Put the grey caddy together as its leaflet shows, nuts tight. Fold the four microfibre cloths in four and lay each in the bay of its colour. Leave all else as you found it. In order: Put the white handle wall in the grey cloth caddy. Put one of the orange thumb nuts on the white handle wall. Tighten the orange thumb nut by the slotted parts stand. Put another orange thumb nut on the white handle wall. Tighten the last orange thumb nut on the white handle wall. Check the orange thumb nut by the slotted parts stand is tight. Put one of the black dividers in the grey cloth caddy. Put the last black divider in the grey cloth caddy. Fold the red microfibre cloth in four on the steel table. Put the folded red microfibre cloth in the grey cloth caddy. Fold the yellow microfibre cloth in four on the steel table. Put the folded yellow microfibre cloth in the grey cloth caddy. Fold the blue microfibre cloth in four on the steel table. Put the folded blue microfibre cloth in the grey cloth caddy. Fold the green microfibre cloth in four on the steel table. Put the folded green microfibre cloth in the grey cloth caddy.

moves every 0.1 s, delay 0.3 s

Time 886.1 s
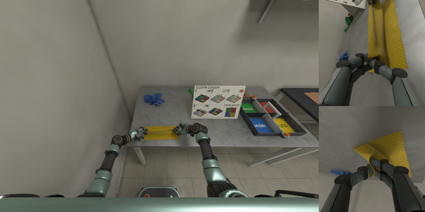C549 R533691350453577544452520415000t500496643i512505645m488504645e560632246 L473690345567545559500579439000t500501642i512495646m488497645e436633237 E500549

R501509489 L498508488
hold
hold
R502500500
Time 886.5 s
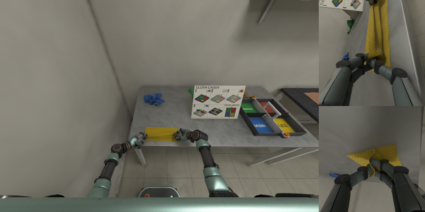C549 R533696344453576545449519416000t500496643i512505645m488504645e560633240 L473695339567540563500585447000t500501642i512495646m488497645e436633232 E500549

R502498500 L499497500
R502490501500500499500 L499489502496501500500
R502481503499499498500 L499479505490501500500
R501475505499498498500 L499473508487500500500
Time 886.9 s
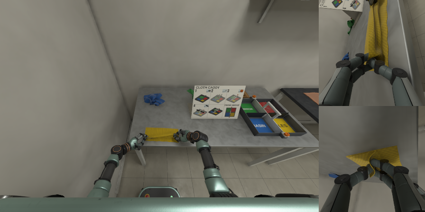C549 R533696344453576545449519416000t500496643i512505645m488505645e560633240 L473695338567540563500585447000t500501642i512495646m488497645e436633232 E500549

R501473506499498498500 L499473508487500500500
R501475506498498498500 L499474508487500500500
R501475507498498498500 L498473509487500500500i500514493
R501478512498498498500 L498476514489500500500
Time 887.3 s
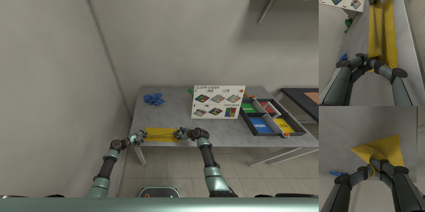C549 R533688345453577543452519414000t500496643i512505645m488504645e560633241 L473687341567549556500575434000t500501642i512495646m488497645e435633233 E500549

R501480518498498499500 L499478521491501500500
R501482523 L499479525491501500500
R501482524498499499500 L499480526491500500500
R501482523498499499500 L499479525492500501500
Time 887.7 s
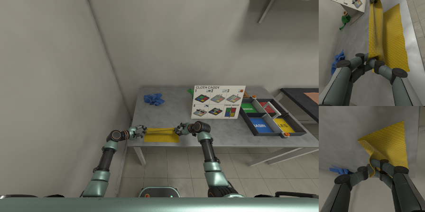C549 R533680349454579540454518413000t500496643i512505645m488504645e560632245 L473678345567556549500565424000t500501642i512495646m488497645e435633237 E500549

R501483522498499499500 L500481524492500501500
R501488524 L500485527494500500500
R502495527499499499500 L499493529495500500500
R501499529499499499500 L499497531496500500500
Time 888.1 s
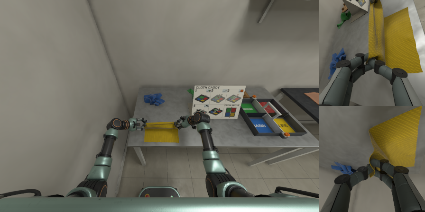C549 R533672359453580537456515411000t500496643i512505645m488504644e560629258 L473670356567562541500555416000t500501642i512495646m488497645e435630253 E500549

R501500529 L499498531497500500500
R501499529499500499500 L499497531497500500500
R502499527499500499500 L499497528497500500500
R502498517 L500497518
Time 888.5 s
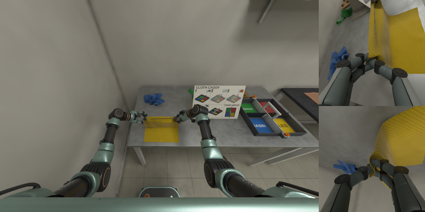C549 R533672369453581535458514411000t500496643i512505645m488504644e560625267 L473669367567564537500550413000t500501642i512495646m488497645e436627264 E500549

R502499506 L499498506m500513494
L499498499
hold
hold
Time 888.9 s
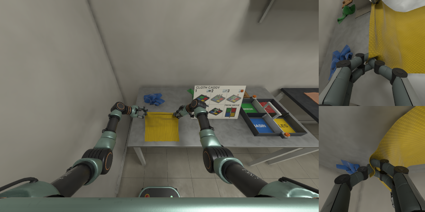C549 R533672377454582534458513410000t500496643i512505645m488504644e560619277 L473669376567566535500547412000t500501642i512495646m488497645e436620276 E500549

hold
hold
hold
hold
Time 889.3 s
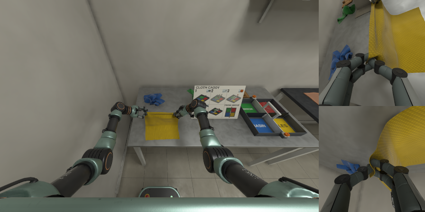C549 R533672378454582534458513410000t500496643i512505645m488504644e560619278 L473669376567566535500547412000t500501642i512495646m488497645e436620277 E500549

R501505497 L498505499503500500500
R500512496501501500500 L498514498505500500500
R500519495501501501500 L498523497507500500500
R500522495502501501500 L498526497508500500500
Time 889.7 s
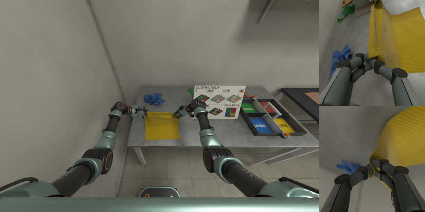C549 R533673378454582534458514410000t500496643i512505645m488504644e560619278 L473669376567565536500548412000t500501642i512495646m488497645e436620276 E500549

R501524494502502501500 L499528497509500500500
R501524494502502501500 L499527497510500500500
R501525492502503501500 L499527495510500500500
R501523492502503501500 L499525494510500500500
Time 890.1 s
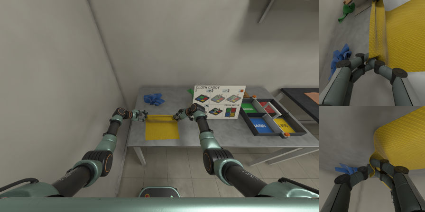C549 R533680376453580536457515411000t500496643i512505645m488504644e560620276 L473678376567562541500556417000t500501642i512495646m488497645e436621275 E500549

R500519493502503500500 L499521495509500500500
R501514495502502500500 L499516495507499501500
R500507497 L499507498504499501500
R501502498 L499502498
